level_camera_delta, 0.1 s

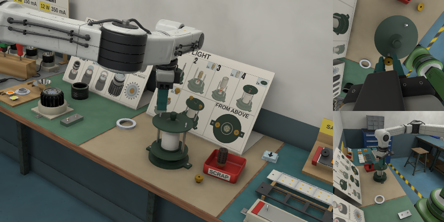R 36 523 1108, 0 100 0, 5 0 -100, 25. Camera 1552, 4 44 90, 100 -10 0

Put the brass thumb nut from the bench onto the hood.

R500509500500500500475
